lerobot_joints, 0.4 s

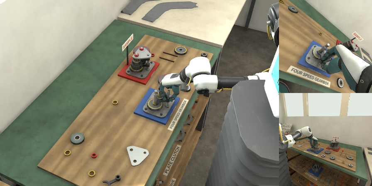R joints -23 13 119 -9 -63 38, 322 -320 89, 2 2 -100, 89 -45 1, 11, tips 15 34 124, 24 60 125, 6 60 125, -10 43 56, -22 42 51. Torso joints 440. Camera 415 651 1074, 2 -71 -70, -100 -4 1
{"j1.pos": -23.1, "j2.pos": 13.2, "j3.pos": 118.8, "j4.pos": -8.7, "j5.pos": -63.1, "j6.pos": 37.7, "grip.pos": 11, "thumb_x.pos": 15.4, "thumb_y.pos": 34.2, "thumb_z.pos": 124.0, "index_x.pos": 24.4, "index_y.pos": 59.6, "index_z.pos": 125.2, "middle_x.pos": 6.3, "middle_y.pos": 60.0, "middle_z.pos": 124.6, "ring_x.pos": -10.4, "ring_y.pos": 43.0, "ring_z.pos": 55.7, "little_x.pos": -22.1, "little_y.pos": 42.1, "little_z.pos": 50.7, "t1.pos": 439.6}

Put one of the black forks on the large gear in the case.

{"j1.pos": -23.1, "j2.pos": 12.5, "j3.pos": 116.7, "j4.pos": -9.4, "j5.pos": -60.8, "j6.pos": 37.8, "grip.pos": 0, "thumb_x.pos": 17.0, "thumb_y.pos": 48.0, "thumb_z.pos": 119.3, "index_x.pos": 22.3, "index_y.pos": 53.0, "index_z.pos": 123.5, "middle_x.pos": 6.1, "middle_y.pos": 54.1, "middle_z.pos": 122.0, "ring_x.pos": -10.6, "ring_y.pos": 43.3, "ring_z.pos": 55.6, "little_x.pos": -21.4, "little_y.pos": 41.3, "little_z.pos": 51.3, "t1.pos": 439.6}
